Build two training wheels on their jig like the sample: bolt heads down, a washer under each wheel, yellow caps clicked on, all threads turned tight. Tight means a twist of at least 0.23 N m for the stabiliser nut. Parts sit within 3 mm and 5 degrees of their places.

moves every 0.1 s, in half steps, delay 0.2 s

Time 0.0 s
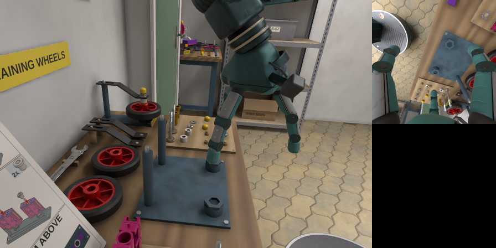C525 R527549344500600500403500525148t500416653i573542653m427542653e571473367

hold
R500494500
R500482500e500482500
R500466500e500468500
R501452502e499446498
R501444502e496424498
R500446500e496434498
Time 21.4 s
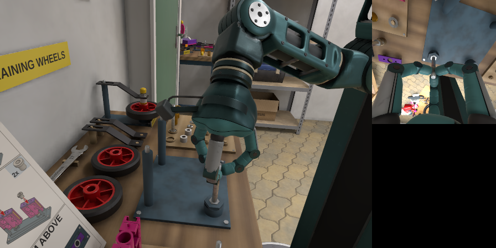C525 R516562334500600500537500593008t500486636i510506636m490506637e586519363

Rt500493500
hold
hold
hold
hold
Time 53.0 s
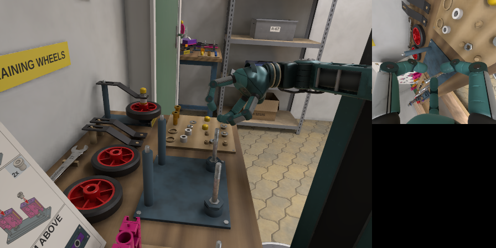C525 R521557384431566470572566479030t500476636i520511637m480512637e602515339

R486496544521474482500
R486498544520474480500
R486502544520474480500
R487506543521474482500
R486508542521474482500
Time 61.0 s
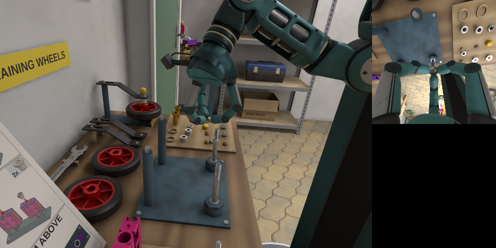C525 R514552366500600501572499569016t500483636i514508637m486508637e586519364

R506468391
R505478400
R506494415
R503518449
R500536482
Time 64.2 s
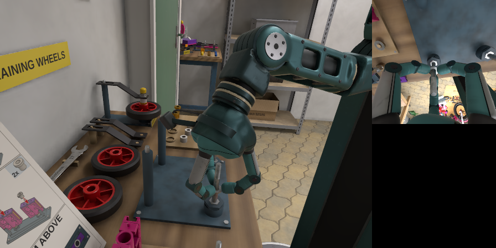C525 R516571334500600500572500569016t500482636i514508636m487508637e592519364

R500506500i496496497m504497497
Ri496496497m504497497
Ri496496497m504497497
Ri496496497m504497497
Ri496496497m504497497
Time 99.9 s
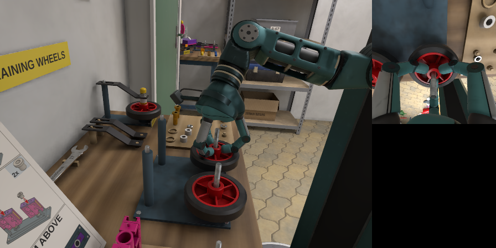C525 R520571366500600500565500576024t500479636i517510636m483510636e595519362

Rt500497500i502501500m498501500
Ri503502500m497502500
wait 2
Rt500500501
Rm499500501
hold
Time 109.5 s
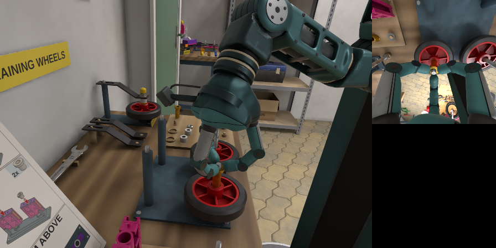C525 R516559334501600500564500577016t500483637i514508637m487507637e589519363

Ri491494492m508494494
Ri491494492m508494494
R500500500i491493492m508494494
R500508500i491493492m508494494
R500518500i491493492m508494494
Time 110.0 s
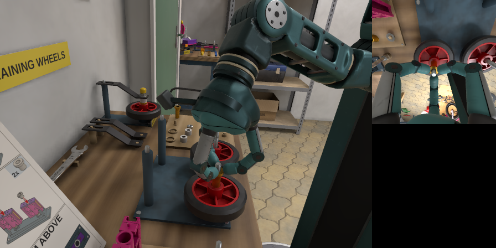C525 R516560334500600500564500577016t500483637i514508637m487507637e589519363

R500522500i491493492m508494494
R500522500i491493492m508494494
R500516500i491493492m508494494
R498512501i491493492m508494494
R498510501i491493492m508494494
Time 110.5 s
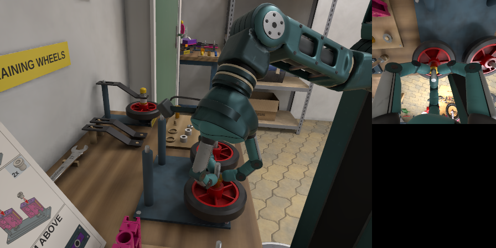C525 R516564334500600500564500577016t500483637i514508637m487507637e590519363

R500508500i491493492m508494494
R500506500i491493493m508494495
Ri491493493m508494495
Ri491493492m508494494
Rt500507496i490493492m509493494
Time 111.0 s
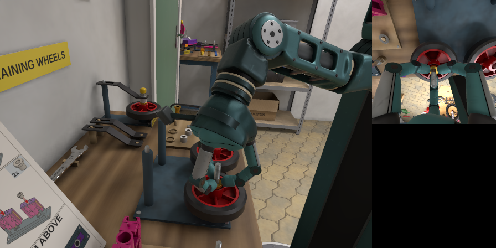C525 R516567334500600500564500577016t500483637i514508637m487507637e590519363

Rt500505497i493495494m506495496
Rt500502499i498498498m502498499
Rt500499500i501500500m499500500
Rt500498500i501501500m499501500
Rt500497500i502501500m498501500
Rt500497500i503502500m497502500
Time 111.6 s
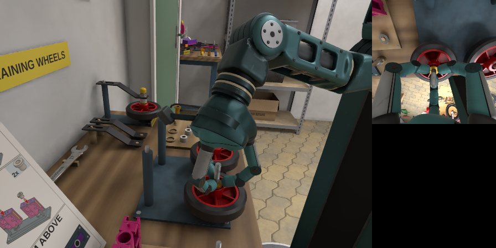C525 R516567334500600500564500577016t500482637i515508637m487508637e591519363

Rt500495500i505503500m493504500
Ri505503500m493504500
hold
hold
hold
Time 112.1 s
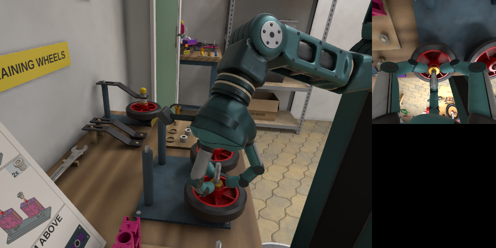C525 R516567334500600500564500577030t500476637i520511637m480512637e591519363

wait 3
R500496500
R500476500
R498452501
R496432511
R495424528500502500500
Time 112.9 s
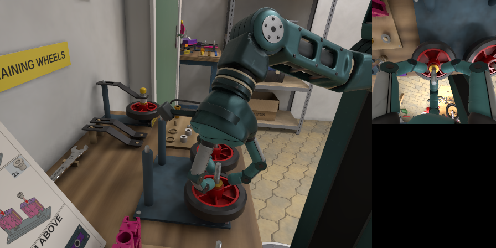C525 R516563334500600500564500577032t500476637i521512637m478512637e590519363

R490446562
R484476594
R480502613
R478514618
R478518615
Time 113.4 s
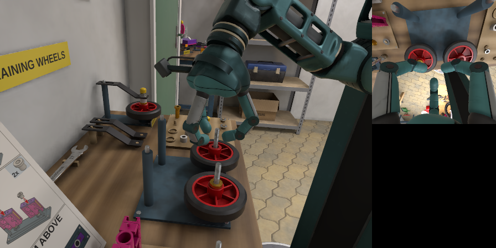C525 R513551349500600499565500576032t500476637i521512637m478512637e586519363

R480518613
R480516613
R480516613
R480516613503502500500
R478516615
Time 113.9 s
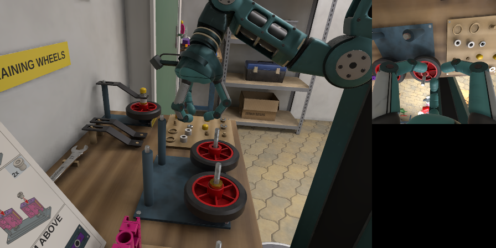C525 R508555379500600499565501576032t500476637i521512637m478512637e579518368

R478516615
R480516613
R480516613
R480516613
R480516608
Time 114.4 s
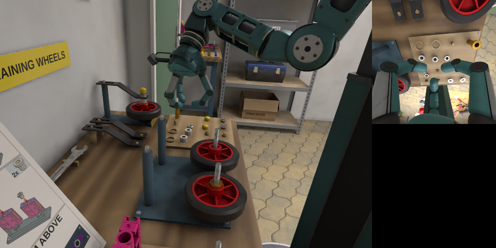C525 R502560408500600500566500576032t500476637i521512637m478512637e567514381

R484518597
R488526572
R493532543
R499522517
hold
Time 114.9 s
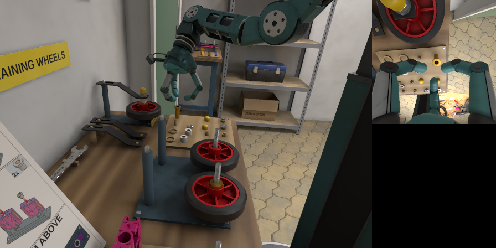C525 R498565433500600500566500576032t500476637i521512637m478512637e556504398

R500500497
hold
hold
hold
R499512498
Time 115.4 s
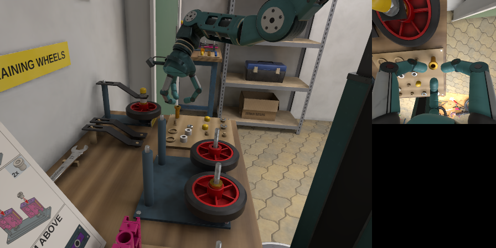C525 R498567434500600500566500576032t500476637i521512637m478512637e555503400

R497522497
R497524497
R499518498
R500510500
hold
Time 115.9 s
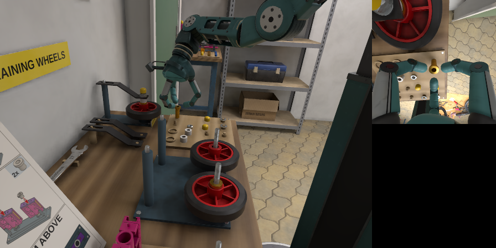C525 R498571433500600500566500575032t500476637i521512637m478512637e555502400

hold
hold
Rt500506500i495497500m505497500
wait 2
Rt500504499i495497499m505497499
Rt500503500i495497500m505497500
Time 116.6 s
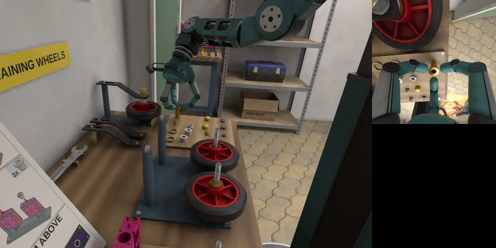C525 R498572433500600500566500576025t500480637i518510637m481511637e554502400

Rt500503500m505497500
Rt500499500i499500500m501500500
Rt500502497i496498496m505497496
R500494500
R500480500t500504497i494497496m505497496
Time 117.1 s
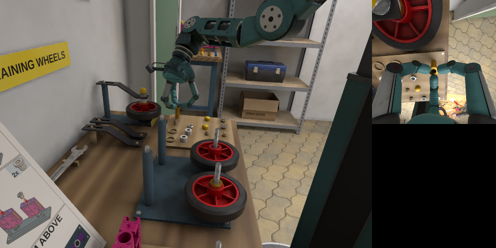C525 R498572433500600500566500575016t500483637i514508637m486508638e554502400

R504466489t500505498
R511458470i493496496m506496496
R518454444t500506497
R525454419t500506496i492495494m508495495
R532454406t500507496i491494494
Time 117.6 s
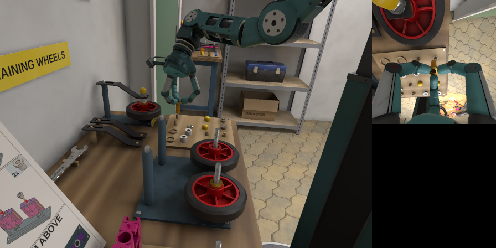C525 R498566431500600500566500576016t500483637i514508637m486508637e557505397

R534456399t500508495i490494493m509495494
R534456399
R532456400i489493492m510494493
R532456400t500509494i488492491m511493492
R531456399497498500500
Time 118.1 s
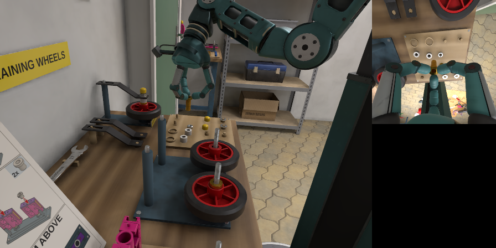C525 R506554407500600501566499575015t500483637i514508637m486508637e568514381

R532456397
R532456400
R530460404
R527464412
R521484433
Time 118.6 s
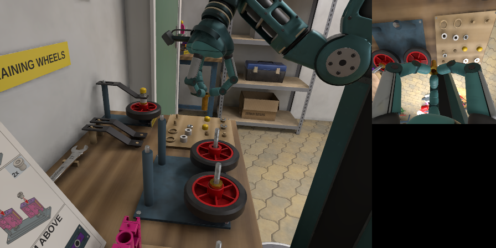C525 R515542381500600500565500576015t500483637i514508637m486508637e578518369

R514510461
R505522485
R502514496i488492491m511493492
Ri488492491m511493492
Ri488492491m511493492
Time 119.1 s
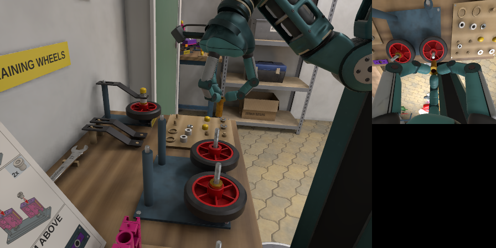C525 R520540366500600500565500576015t500483637i514508637m486508637e584519365

Ri488492491m511493492
Ri488491491m511493492
Ri488491491m511493492
Ri488491491m511493492
Ri489492491m511493492
Ri489491491m511493492
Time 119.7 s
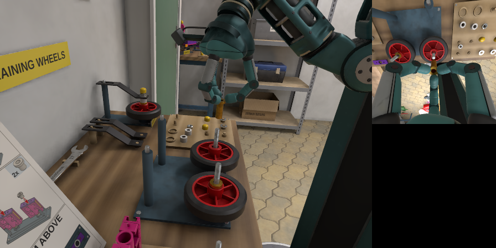C525 R520541366500600500565500576015t500483637i513508637m486508637e585519365

Ri489491491m511493492
R499506498i489491491m511493492
R499514498i489491491m511493492
R500522500i489491491m511493492
R500524500i489491491m511493492
R500522500i489491491m511492492
R500516500i489491491m511492492
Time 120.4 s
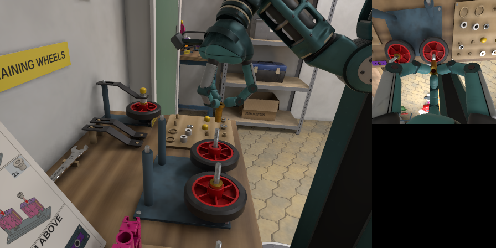C525 R520543366500600500565500576015t500483637i513508637m486508637e586519365

R500512500i489491491m511492492
R500510500i489491491m511492492
R500508500i489491491m510492492
R500504500i489491491m510492492
Ri489491491m510492492
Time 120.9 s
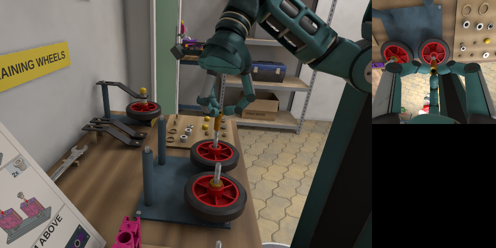C525 R520548366500600500565500576015t500483637i513508637m486508637e588519364

Ri489491491m510492492
Ri489491491m510492492
R500510500i489491491m510492492
R500532500i489491491m510492492
R502548499i489491491m510492492
R502552499i489490491m510492492
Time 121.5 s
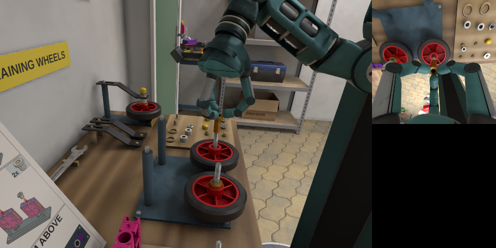C525 R519550366500600500565500576015t500483637i513508637m486508637e589519364

R500542500i489490491m510492492
R500526500i489490491m510492492
R500512500i489490490m510492492
Ri489490490m510492492
Ri489490490m510492492
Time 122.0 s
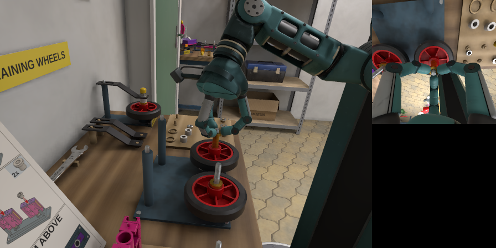C525 R520559366500600500565500576015t500483637i513508637m486508637e592519363

Ri490490491m510492493
Ri490490491m510492493
R500504500i490490491m510492493
R500500500i490490491m510492493
R500498500i490490491m510492493
R497498500t500510493i490490490m510492492
Ri490490490m510492492
R499498498i490490490m510492492
